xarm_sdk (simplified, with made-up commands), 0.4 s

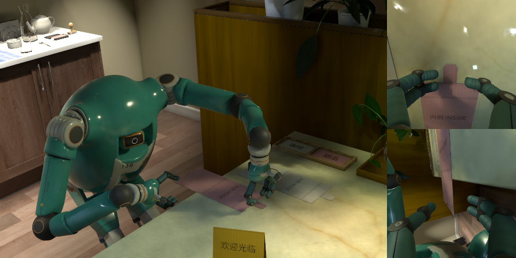R 367 -26 779, 2 94 -34, -1 -34 -94, 60, tips 0 -39 145, 12 38 146, -12 38 146. L 643 107 772, 0 0 -100, 0 -100 0, 43, tips 0 31 129, 12 -30 131, -12 -29 130. Base. Camera 1487 -1017 1687, -65 64 -41, 72 69 -7
right.set_servo_cartesian([367.2, -26.4, 779.3, -110.2, 0.0, -1.5])
right.set_gripper_position(402)
right.move_thumb(0.0, -38.7, 145.3)
right.move_index(11.5, 38.0, 146.3)
right.move_middle(-11.5, 38.0, 146.3)
left.set_servo_cartesian([642.6, 107.3, 772.1, 179.7, 0.2, -0.2])
left.set_gripper_position(291)
left.move_thumb(0.0, 30.8, 129.3)
left.move_index(11.5, -29.7, 130.7)
left.move_middle(-11.5, -29.4, 130.1)
base.move(0.0, 0.0, 0.0)

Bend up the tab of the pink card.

right.set_gripper_position(406)
right.move_thumb(0.0, -39.0, 145.3)
right.move_index(11.5, 38.4, 146.3)
right.move_middle(-11.5, 38.4, 146.3)
left.set_servo_cartesian([645.4, 107.2, 768.9, 179.8, 0.1, -0.4])
left.set_gripper_position(293)
left.move_thumb(0.0, 30.9, 129.0)
left.move_index(11.5, -29.8, 130.2)
left.move_middle(-11.5, -29.8, 130.2)
base.move(0.1, 0.1, 0.0)
